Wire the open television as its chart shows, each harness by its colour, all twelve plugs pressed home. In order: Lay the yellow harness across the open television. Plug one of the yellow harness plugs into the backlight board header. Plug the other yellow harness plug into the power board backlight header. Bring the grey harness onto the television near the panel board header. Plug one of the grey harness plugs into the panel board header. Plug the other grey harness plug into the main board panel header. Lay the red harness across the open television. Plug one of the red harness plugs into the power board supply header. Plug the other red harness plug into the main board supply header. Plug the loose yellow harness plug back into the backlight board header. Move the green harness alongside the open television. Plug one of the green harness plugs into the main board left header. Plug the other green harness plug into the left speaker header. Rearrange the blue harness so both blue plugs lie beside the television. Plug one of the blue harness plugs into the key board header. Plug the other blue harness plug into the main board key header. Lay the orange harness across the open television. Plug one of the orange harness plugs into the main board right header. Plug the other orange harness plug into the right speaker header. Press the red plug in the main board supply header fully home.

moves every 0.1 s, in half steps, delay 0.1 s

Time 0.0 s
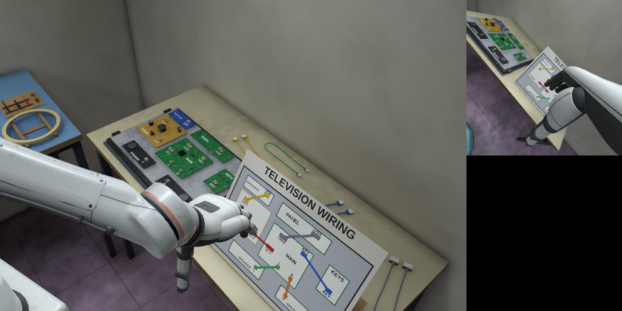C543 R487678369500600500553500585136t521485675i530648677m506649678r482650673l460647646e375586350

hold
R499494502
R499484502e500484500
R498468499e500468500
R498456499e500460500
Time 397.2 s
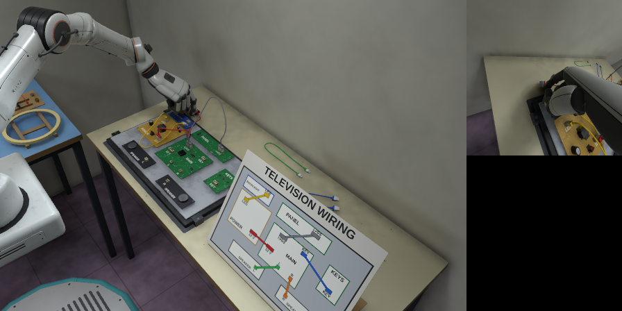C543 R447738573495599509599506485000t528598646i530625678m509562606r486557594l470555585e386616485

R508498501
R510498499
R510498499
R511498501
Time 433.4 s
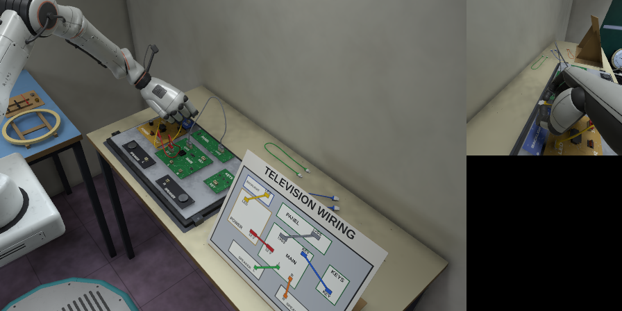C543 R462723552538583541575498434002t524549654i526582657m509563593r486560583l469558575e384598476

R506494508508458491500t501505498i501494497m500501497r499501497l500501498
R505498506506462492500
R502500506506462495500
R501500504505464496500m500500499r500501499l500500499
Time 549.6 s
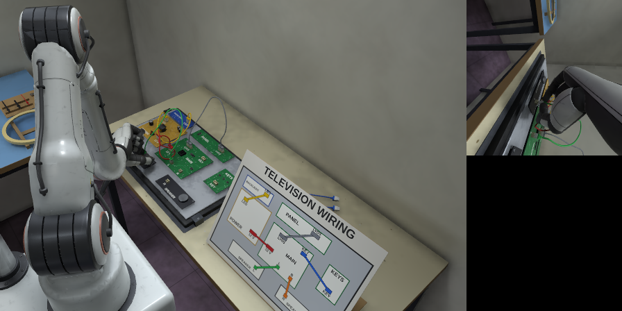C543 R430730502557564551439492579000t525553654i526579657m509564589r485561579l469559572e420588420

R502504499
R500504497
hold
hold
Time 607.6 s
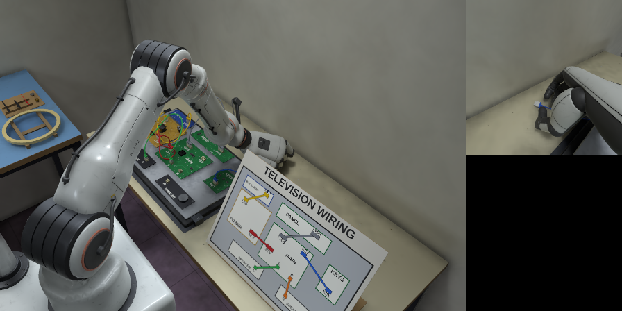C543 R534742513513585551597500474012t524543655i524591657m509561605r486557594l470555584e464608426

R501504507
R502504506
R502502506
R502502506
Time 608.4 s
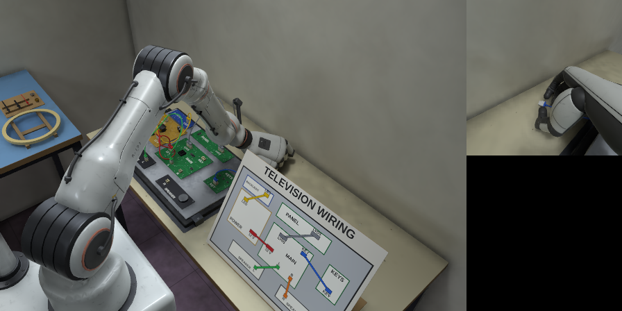C543 R535744516513585551597500474011t524543655i524591657m509561605r486557594l470555584e465612428

Rt500499500
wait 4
Rt501505500i501495500
hold
R499500498i500495500
Rt499503500i500495500
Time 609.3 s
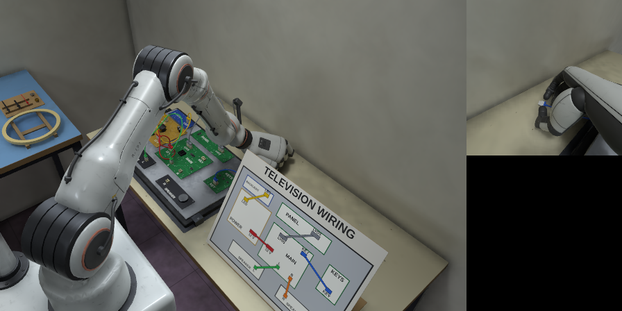C543 R535744516513585551597500474006t525547655i525587657m509561605r486557594l470555584e465612428

Rt499502500i500495500
Rt500502500i501495500
R500500497t500503500i501494500
Rt500500499i500498499
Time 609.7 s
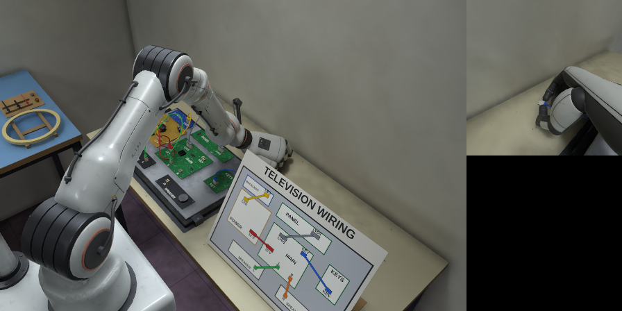C543 R535744516513585551597500474002t525549655i526582657m509561605r486557594l470555584e465612428

Rt500503498i500497497m500501498r500500498l500501499
Rt500506497i501495496m500499495r500500496l501500496
Ri501494497m500500495r500500496l501501496
Rm500500495r500500496l501501496
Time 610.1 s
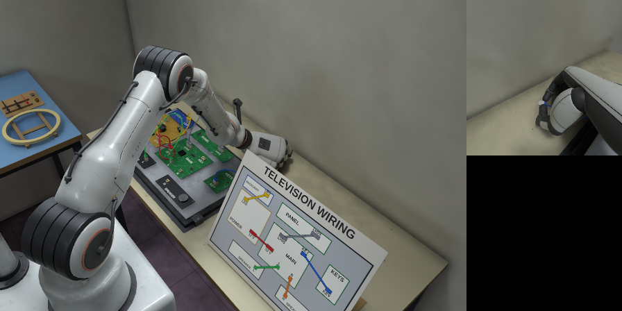C543 R535744516513585551597500474001t525549654i526581656m509561602r486557591l470555582e465612428

Rt500507498m500500495r500500496l501501496
Ri501493497m500500496r500501496
Rm500500496r500501496l500501497
R500496497m500500496r500501496l500501497
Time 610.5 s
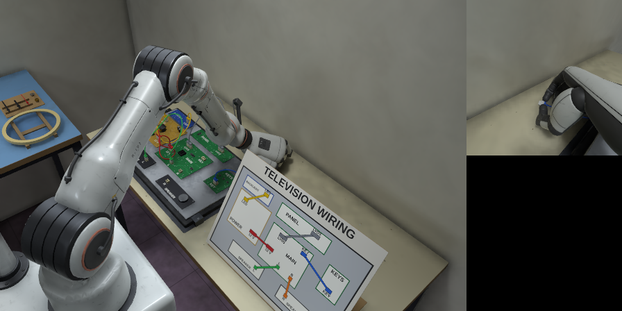C543 R535744516513585551597500474001t525549654i526581656m509561596r486558586l470557577e465612428

R500492497t500506498i501494498m500500496r500501496l500501497
R495482494t501505498i501495498m500501496r500501496l500501497
R488468492t501503499i501497499r500502498
R474458485t500502499i500498499m500501500r499502500l500500501
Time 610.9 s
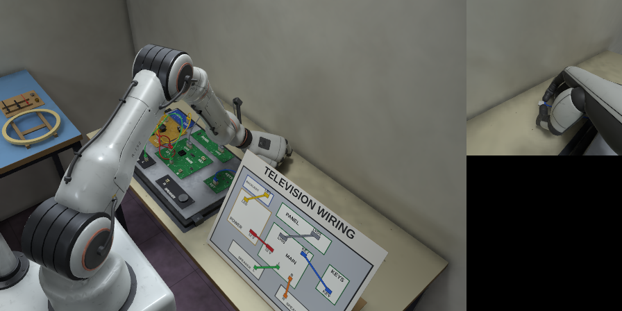C543 R534742515513585551597500474001t524549654i526581657m509562591r486559581l469558573e464609427

R459456479m500500503r499501502l501500502
R443458472500496500500r500500503l501499503
R432460468499490498500t501503499i501497499
R429466468500482500500i501496498r500500499
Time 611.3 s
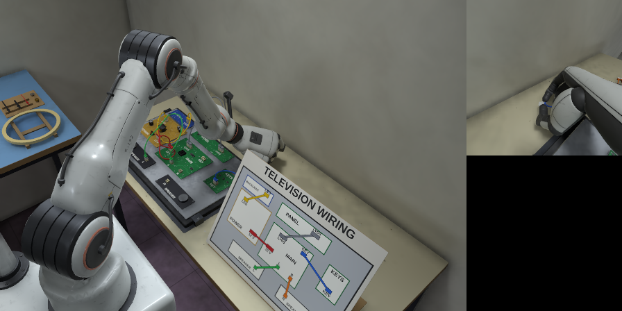C543 R524733511513585552597500476001t524549654i526581657m509562593r486560583l469558575e457597423

R430472473500474500500t501504498m500501499l500501499
R433480476500468500500m500501497r500501497l500501498
R435484479501462502500t500505498i500495498r500501497l500501498
R434488480500460503500m500501498l500501498
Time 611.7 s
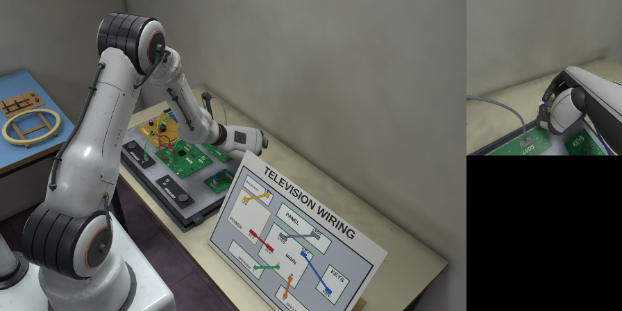C543 R508728506503585553600498496001t525549655i526581657m509563591r486560582l469558574e453588416

R432492481500460503500t501506498m500501498
R429496487501462502500i501494497
R429498490501462502500
R428502492500462503500
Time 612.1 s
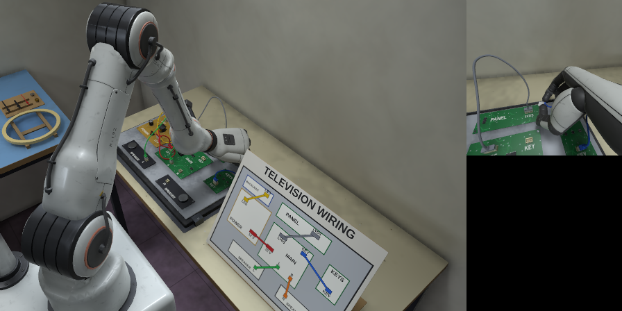C543 R492727502488585551597498525002t525549655i526581657m509564589r486561580l469559573e452583412

R431506493500464503500
R442512496501470504500
R457516499501478504500
R474516501501486502500
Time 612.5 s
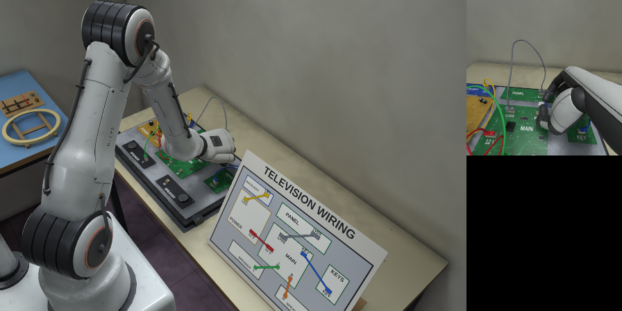C543 R478729501476585546588499547002t525549655i526580657m509564589r486561580l469559573e452583412

R488514502501494502500
R497510500t500505498i501495498r499501499
R500502500t500504498i500497498m500499501r499500500
Rt500503499m500499504r500499502l501499502
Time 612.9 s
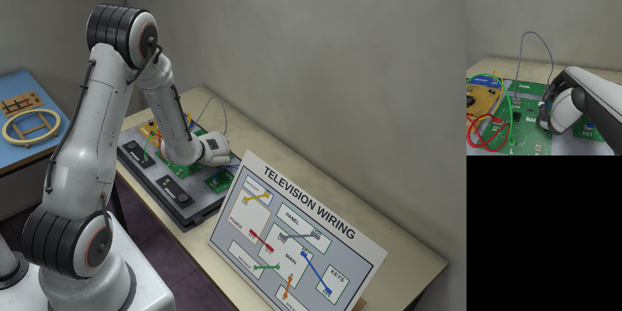C543 R476732502473585545586500550002t525549655i526580657m509564589r486561580l469559573e452585414

Rm500499505r500498504l501498503
Rm500499505l501498503
Rr500499503l501499502
hold
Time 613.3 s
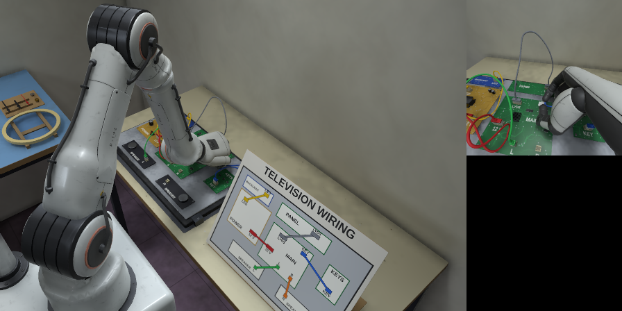C543 R476732502473585546586500550001t524549655i526581657m509563594r486559583l469557576e452585414

R502500499
R502502499
R502502499
R500502497m500500502r500500501l501500501
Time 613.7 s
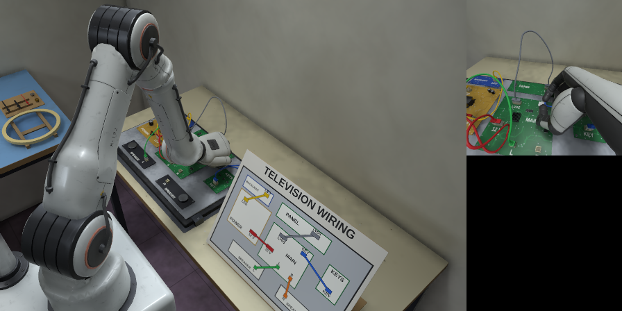C543 R476733502473585546586500550001t524549655i526581657m509562595r486559585l469557577e453586415

R500504497
R499508498
R499512498
R499514496
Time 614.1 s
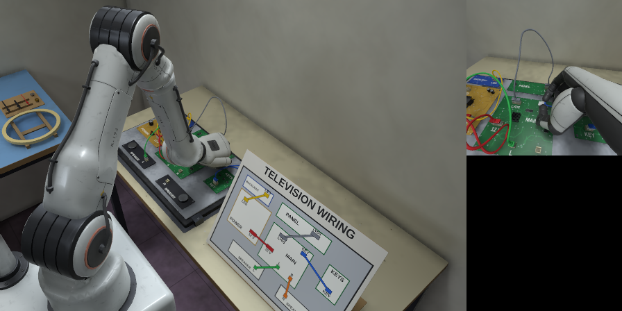C543 R476734502473585546586500550001t525549655i526581657m509562597r486559586l470557577e453586415

R499514496
R499512496
hold
R499504496
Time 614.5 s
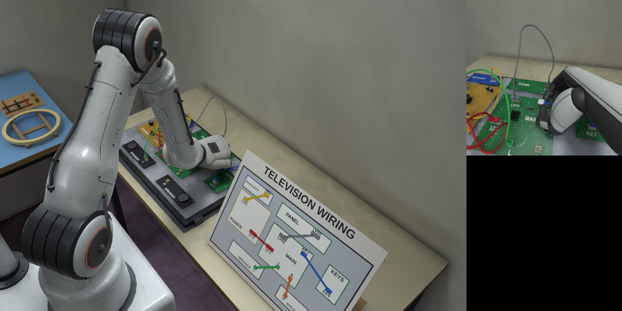C543 R476736502473585546586500550002t525549655i526581657m509562597r486559586l470557577e453588417

hold
hold
Ri501496499l500500501
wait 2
Rl501500500
hold
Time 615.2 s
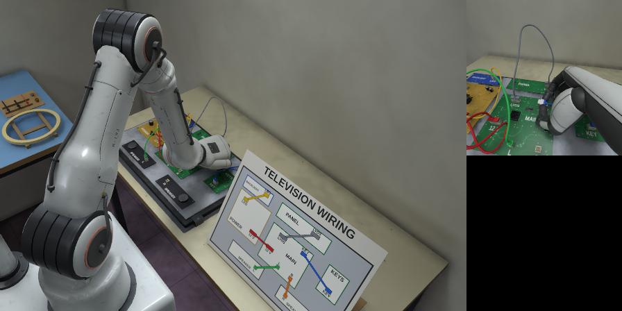C543 R476736502473585546586500550002t525549655i526581657m509562597r486559586l470557578e453588417

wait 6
R499502496t500505498i501494497
Rt500507497i501492496m500500498r500501498l500501498
Rt500508497m500500496r500501496l501501497
Rm500500496l501501497
Rm500500496r500501496l500501497
R500500497
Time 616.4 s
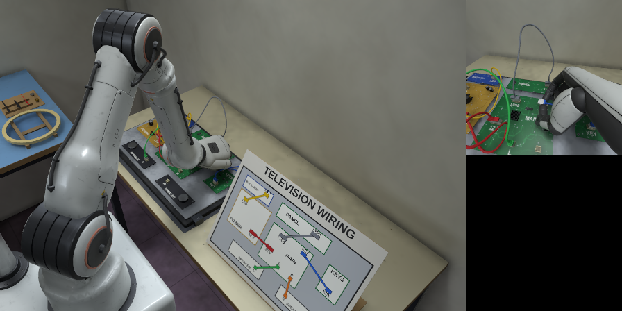C543 R476736502473585546586500550001t525549654i526581657m509562593r486560582l470558575e453588417

R500494497m500501497r499501498l500501498
R499488496
R500478494499496496500t500506498i501494498m500501498r499501499
R500470494498490488500t501504499i501496499m500501500
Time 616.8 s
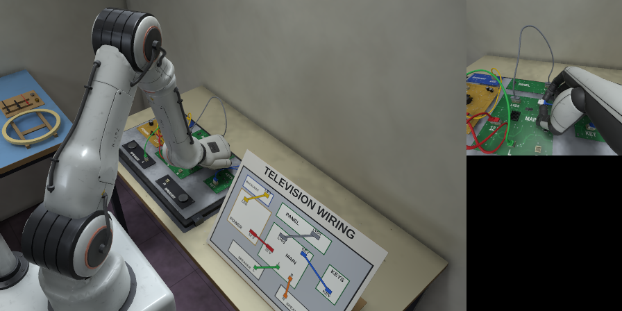C543 R476735502474585545586500551002t524549655i526581657m509563589r485560580l469559573e453586415

R502474496498482476500m500500502r500500501l501499501
R502482496496474464500t501504499m500499503r500499502l501499502
R502488496494466455500t500505498m500499503r500499502
R502492496494464453500i501494497m500500501
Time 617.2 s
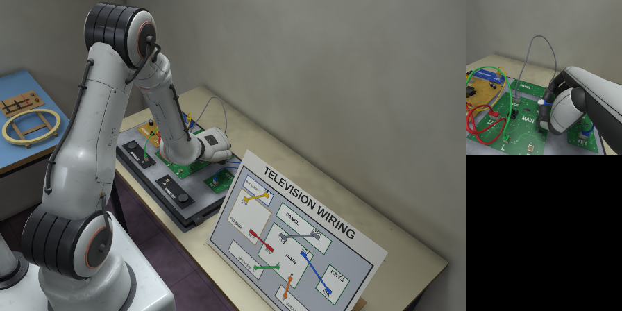C543 R477730501486591539575484564002t525549655i526581658m509563591r486560581l469558574e451584413

R500496497494462450500t501506498i501493497m500501499r500501499l500501499
R499496498494462450500t501507497i501493496m500501498r500501498
R499496498494462450500i501492496m500501498r500501498l500501498
R497498497494464453500t501508497m500500498
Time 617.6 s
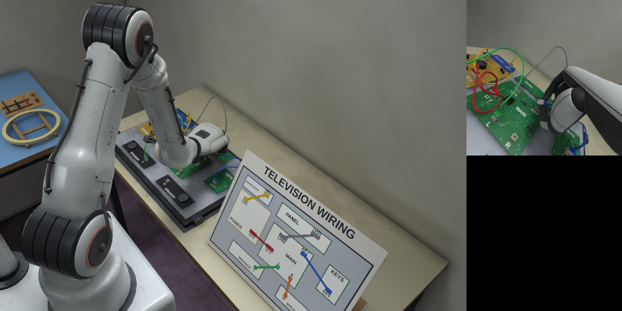C543 R479729501512593534543464583002t524549655i526581657m509564591r486561581l469559573e450585415

R496500498494464453500r500501499
R497498500494462453500
R499496498495464454500
R497496497495466457500
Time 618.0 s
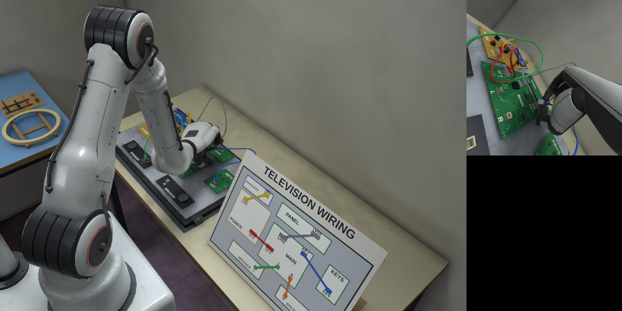C543 R479729501536586536503460592002t524549655i526581657m509564589r486561580l468559572e451587417

R499498496495468460500
R500498497495472463500
R499496496496472464500
R499496496496472464500
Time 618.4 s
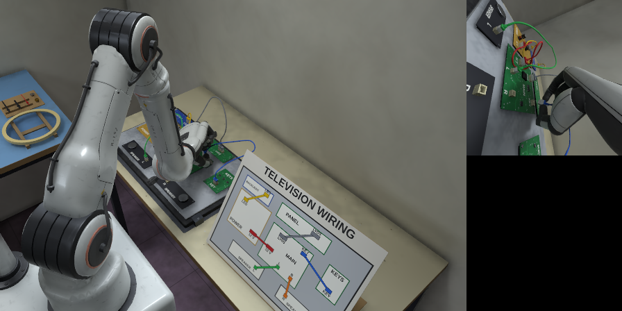C543 R480728501552573544470468590002t524549655i526581657m509564589r486561580l468559572e452589417

R500496494496472464500
R500498497494472465500
R497500500496476470500
R494502505498482478500
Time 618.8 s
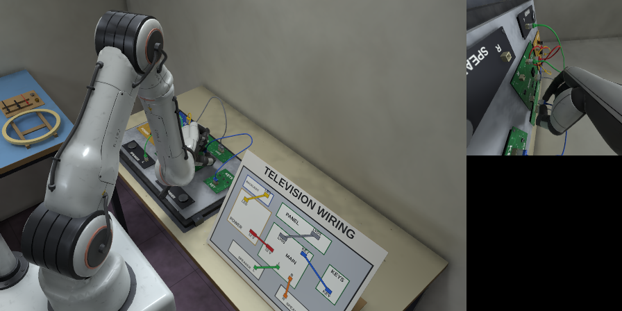C543 R480727501561559553444484582002t524549655i526581657m509564589r486561580l468559572e454590418

R492504506500490487500
R491506508500496494500
Rt500506497i501494497
R498500501t500504498i501496498
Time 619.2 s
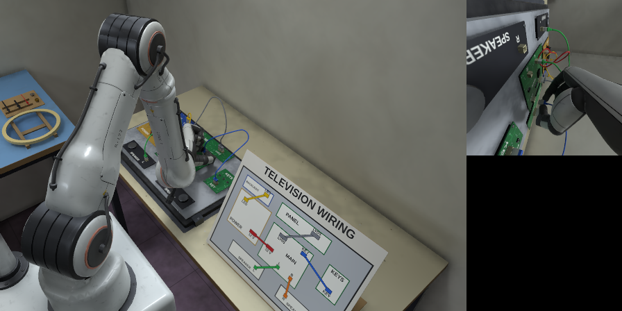C543 R479728503562554557438490578002t524549655i526581657m509564589r486561580l468559572e454592420

Rm500500502r500499501l501499501
R500498497m500499503r500499502l501499502
Rm500499503r500499503
R499498496502498499500t501506498i501494497l501499502
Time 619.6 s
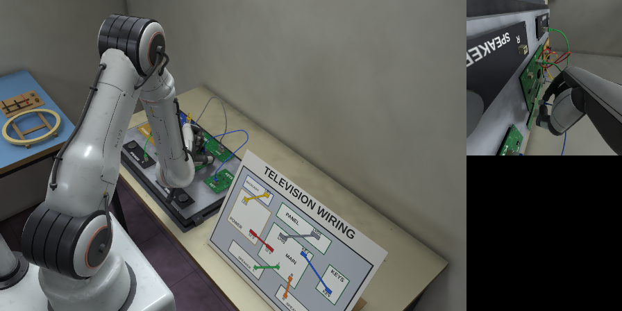C543 R479728503562554557438489578002t524549655i526581657m509563591r486560581l469558574e454592420

R496502495505494493500t501507498i501493497m500501500r500500499l501500500
R495504494506494492500t501507497m500501498l500501499
R498506494503496495500r499501497l500501498
Rm500500498
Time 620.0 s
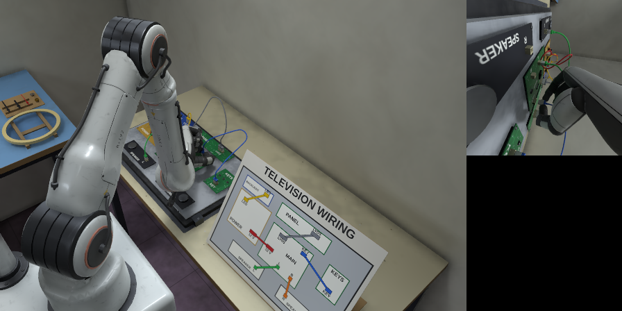C543 R478729503562550561435490575002t524549655i526581657m509564591r486560581l469559574e455594421

R499500498
hold
hold
R500498497
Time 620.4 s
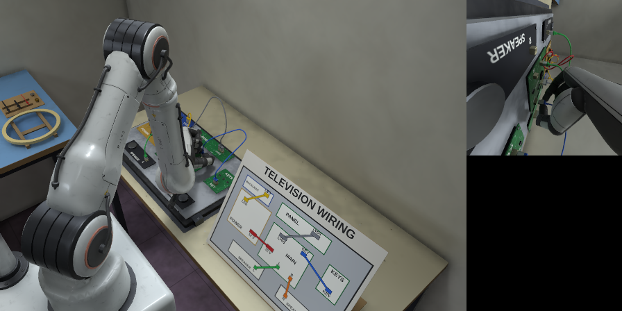C543 R478729503562550561435490575002t524549654i526581657m509563590r485561580l469559573e455595422

R500498497502500499500t501508497i502492496
R502500496504498499500
R500504494
R500504497i501491496
R500502500i501492496
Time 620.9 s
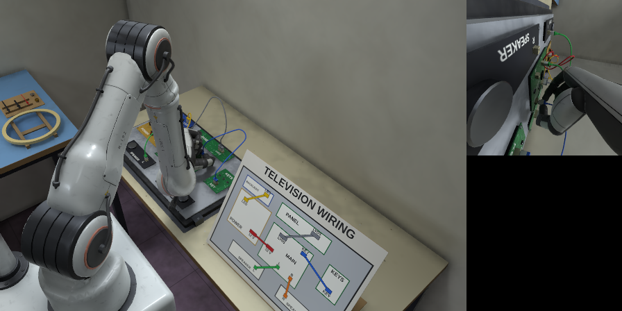C543 R478730503562548562434489574002t524549654i526581657m509563590r485561580l469559573e456596422

R500502497
R500504497
Rt502510496i502490495
Rt502511495i502488494
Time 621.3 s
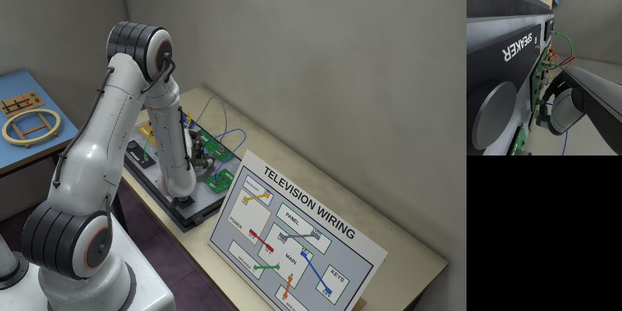C543 R478730503562548562434489574002t524549654i526581657m509563590r485561580l469559573e456597423

Rt502513495i502487493
Rt502514494i502486492
R499500496t503516493i503484491
R499498496
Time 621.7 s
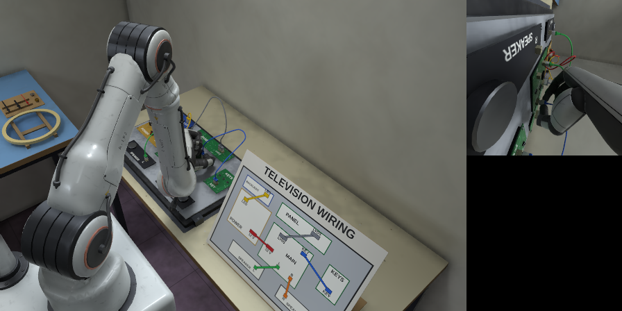C543 R478731503562548562434489574001t523550654i526581657m509563590r485561580l469559573e456597423

R500496497
R499496498t503513495i503487493m500501499r500501499l500501499
R499498498t502509497i502491496
R499500498t502507497i501492496
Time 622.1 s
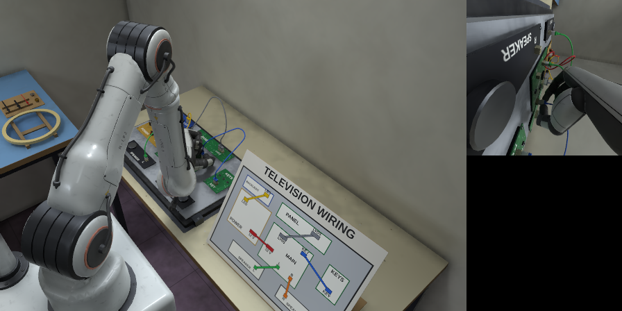C543 R478730503562548562434489574001t524550654i527581657m509564589r485561579l468560572e456596422

R499502498l501500500
Rt502510496i501490495
R500502497t502512495i502489494
R500502497t502513495i502487493
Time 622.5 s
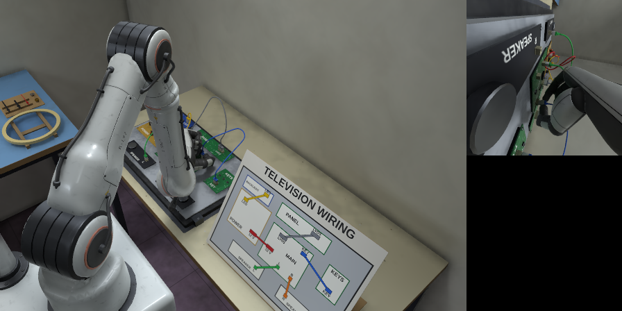C543 R478730503562548562434489574002t523549654i526581657m509564589r485561579l468560572e456597423

Rt503515494i503486492
Rt503516494i503484492
hold
Rt504516493
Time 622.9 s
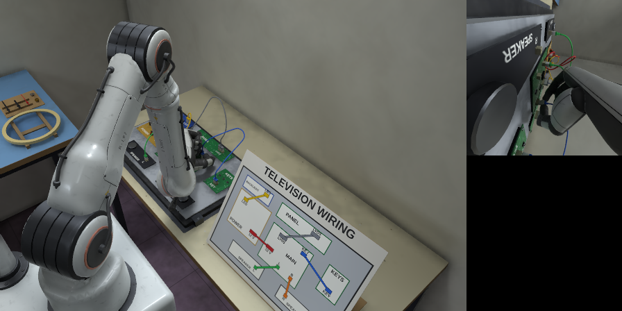C543 R478731503562548562434489574001t522550654i526580657m509564589r485561579l468560572e456597423

R500500497i503484491
R500496497
hold
R500494500
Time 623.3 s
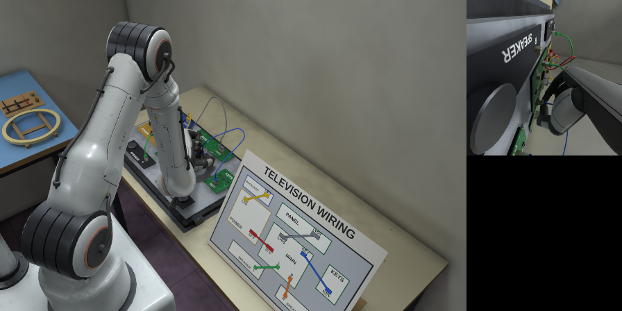C543 R478730503562548562434489574001t523550654i526580657m509564589r485561579l468560572e456596423

Rt502511496i502489494
Rt502507497i502492496
hold
hold
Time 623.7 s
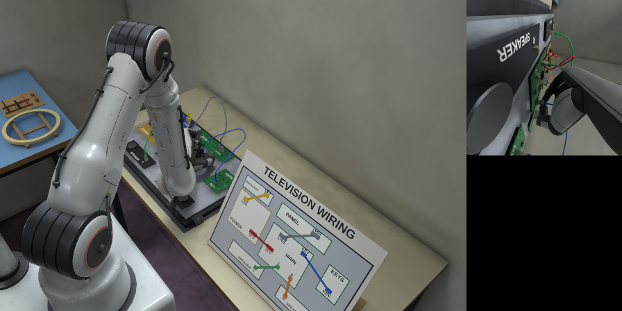C543 R478730503562548562434489574002t524549654i526581657m509564589r485561579l468560572e456596422

R500498497t501508497i501492496
hold
hold
hold
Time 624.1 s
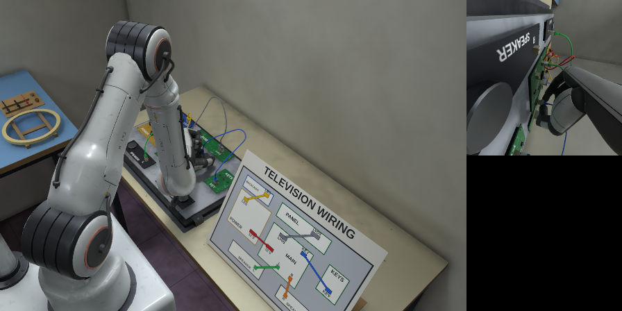C543 R478730503562548562434489574002t524549654i526580657m509564589r485561579l468560572e456596422

hold
hold
hold
R500500497503500500500
R500502497
